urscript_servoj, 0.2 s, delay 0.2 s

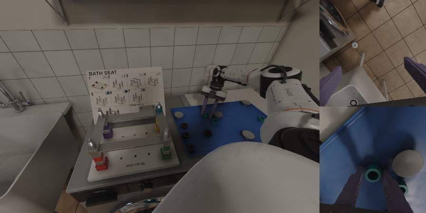R joints 86 82 -107 48 -67 83 45, 329 -676 22, -3 21 -98, -99 -14 0, 40. L joints 118 52 -90 107 -67 105 -93, 400 240 286, 0 0 -100, -48 88 0, 128. Torso joints 388. Base. Head -46 37. Camera 131 -62 521, 56 -57 -60, -72 -70 0
servoj([1.5071, 1.4331, -1.8724, 0.8465, -1.1758, 1.4404, 0.7809]) # right
rq_move(176) # right
servoj([2.0510, 0.9114, -1.5711, 1.8684, -1.1666, 1.8383, -1.6256]) # left
rq_move(0) # left
set_torso([0.388])
set_base([0.000, 0.000, 0.0000])
set_head([-0.7991, 0.6479])

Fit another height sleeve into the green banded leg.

rq_move(255) # right
set_base([0.000, 0.000, -0.0002])
